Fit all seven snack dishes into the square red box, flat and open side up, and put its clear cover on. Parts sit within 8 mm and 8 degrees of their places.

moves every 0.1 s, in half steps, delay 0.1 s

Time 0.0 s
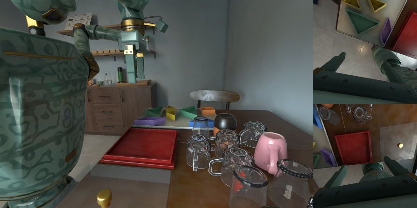C514 R483510367499600501489501401110e466455296 L465517471500600500489500401110e395449484

hold
B499502499
B497507495
B494514489
R498498502 L498500502 B491520484
B489527480
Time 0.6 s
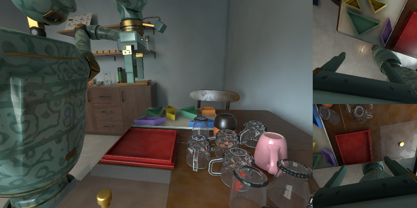C514 R481510369499600501486501401110e462455299 L466517474500600500486500401110e396449489

B487532476
B485537472
B483540470
B482543468
B482544467
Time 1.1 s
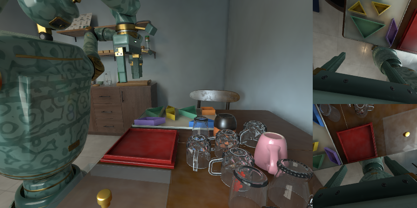C514 R474510381499600501475501403110e449455312 L471517486500600500475500403110e403449507

B482545467
B483543468
B484541469
B485537472
B486533476
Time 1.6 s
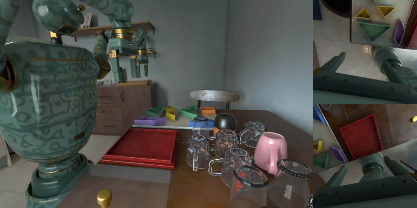C514 R469510392499600501465501406110e436455328 L478517497499600500465500406110e413449527

B488528479
B491521484
B494515489
B497508494
hold
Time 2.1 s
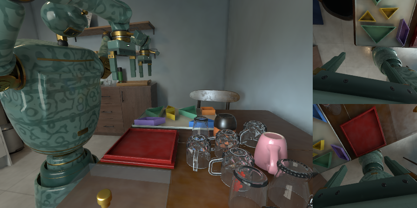C514 R467510398499600501460501409110e431455336 L481517503499600500460499408110e418449536

hold
hold
hold
hold
R499504482500502500460 L512510491500504500460e525516513
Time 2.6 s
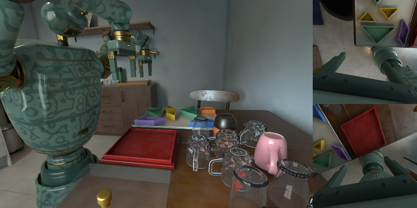C514 R467510398500600501460501408110e431455336 L481517503499600500460500408110e418449536

R498510460500506500460 L527522480500508500460e551530523
R498516438500510500460 L546536469500514500460e579534519
R497520422500514500473 L560544462500518500460e597532510
R497522408500516500500 L569550456500520500460
R496522398498516500500 L575554451500522498486
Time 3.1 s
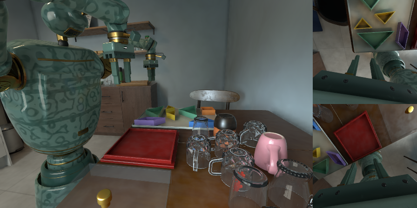C514 R467515381500600501451501413050e424458322 L494527495499600500448499414021e440457540

R496524396498516500500 L579556449500522498500
R496524396498518500500 L579554449500522498500
R496522396500518500500 L577554449500522498500
R496522396500518500500 L577554451500524498500
R496524398498516500500 L577556451498524498500
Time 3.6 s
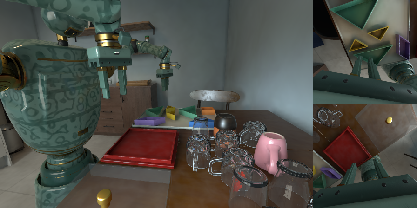C514 R467522350500600501436501423050e411464307 L517543480498600501430499428018e467465530

R496524398498516500500 L577558451498524498500
R496524396498518500500 L573558452498522496500
R496524396498518500500 L565556454500522496500
R496524398498518500500 L556552463500520498500
R496526400498516500500 L544546471498516498500
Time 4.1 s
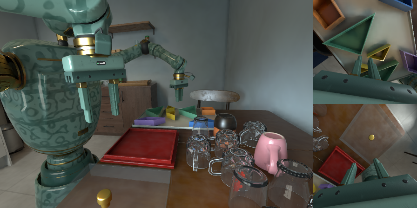C514 R466528325500600501426501433050e400470298 L533557470498600501419499442018e485471513

R496526402500516500500 L531536480498512498500
R497526408498516500500 L519524485500508498500
R495524422498514500500 L510512491
R496522436498510500500
R497516456498508498500
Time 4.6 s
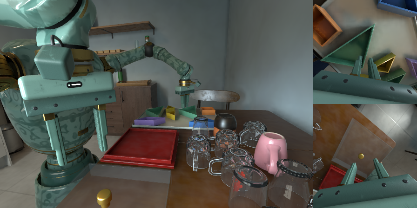C514 R466535303500600501418500443050e395476294 L538563467499600500416499446018e489474508

R498512472
R499506486500502500500
R500502496
hold
hold
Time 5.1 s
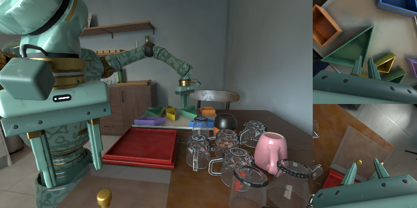C514 R466537299500600500416500445050e394477293 L538563467499600500416500447018e489474508

hold
hold
L500498500
L500496500
R498496500
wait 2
R500500502
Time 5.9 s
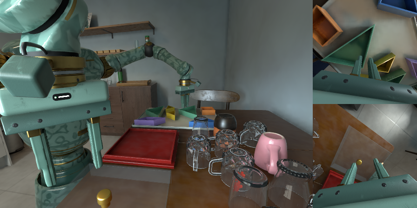C514 R466537299500600500416500445050e394477293 L538563467499600500416500446018e489474508

L496504500
L494516498498500500500
L494528498
L498536500
L498534500
L498528500
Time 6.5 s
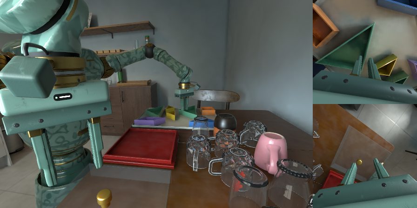C514 R466537299500600500416500445050e394477293 L537569467499600499416499446018e491478507

R498498500 L500518500
L500510500
hold
L498500500
L498498502500500500482
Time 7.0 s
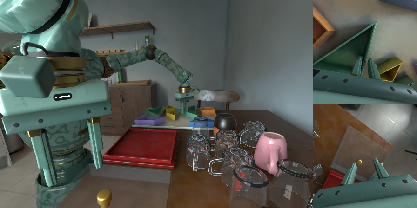C514 R466537299500600500416500445050e394477293 L537573466499600499416499447018e491479507

hold
hold
hold
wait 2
L498480500
L498458500
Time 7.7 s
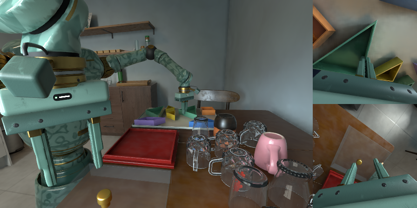C514 R466537299500600500416500445050e394477293 L537572467499600499416499446003e491478507

L498430500
L496410500
L486396503
L472396506
L450404509
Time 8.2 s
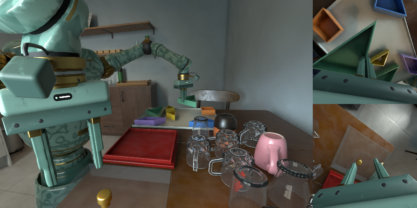C514 R466537299500600500416500445050e394477293 L534549467499600499416499446003e484467512

L431420512
L413450515e447482557
L407478518
L413494515
L427498512
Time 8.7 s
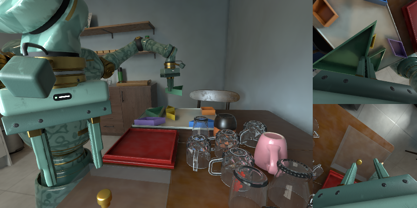C514 R466537299500600500416500445050e394477293 L513538471499600499416499446003e470463526

L446498509
L464498506
L480498503
hold
hold
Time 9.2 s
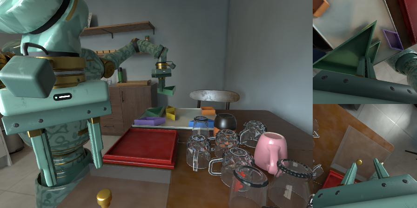C514 R466537299500600500416500445050e394477293 L505538472499600500415499447003e466464530

hold
L498498502500500498500
L498496508500498498500
L497496518500494498500e489516519
L494496528502490500500e486526527
L490498537502486500500
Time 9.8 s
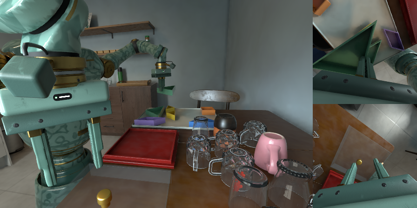C514 R466537299500600500416500445050e394477293 L505538475499600499417499444003e464467534

L486502541500484500500
L482504541500484498500e470548540
L482508537502486498500e476562537
L482512529502490500500e484564529
L483516519502492500500e489562523
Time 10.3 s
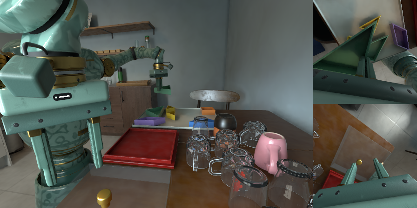C514 R466537299500600500416500445050e394477293 L501540485500600499426500433003e457481544

L480522507e497560514
L481528489502502500500e516584503
L488526471502508500500e533604490
L498516462502512500500e543596477
L503506458500516500500e544574469
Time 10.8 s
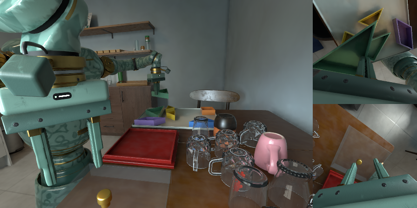C514 R466537299500600500416500445050e394477293 L497546482500600500425500434003e463503543

L507498457500516498500e544552463
L508496461500514498500
L506494468500512498500
L505492476500510500500
L503494484
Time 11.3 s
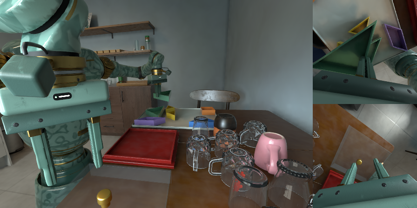C514 R466537299500600500416500445050e394477293 L499546472500600500417500444003e472513535

hold
hold
hold
L497496484
L494496462e528498472
